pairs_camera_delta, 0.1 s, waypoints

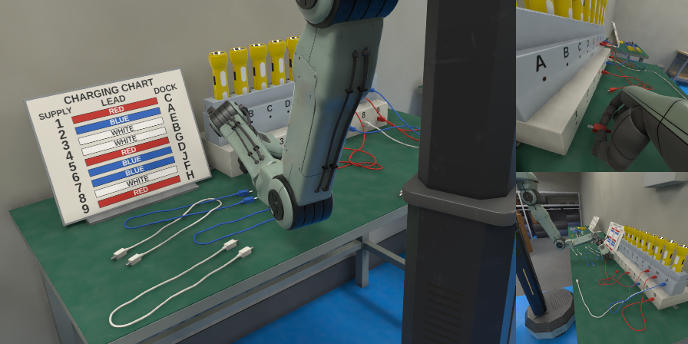R -3 -5 1442, -14 70 70, 87 -25 42, 0, tips 23 42 129, 26 68 132, 8 54 75, -14 51 67. Base. Camera 599, -7 -91 -40

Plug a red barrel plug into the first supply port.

position x=-8 y=-3 z=+9 rotation rx=+0.1 ry=+0.9 rz=+0.4 grip=+1 thumb thumb_x=+1 thumb_y=+20 thumb_z=-12 index index_x=+3 index_y=-21 index_z=-14 middle middle_x=+0 middle_y=+0 middle_z=+1 ring ring_x=+0 ring_y=+0 ring_z=+0 | base forward=+0 left=+0 turn_left=+0.0
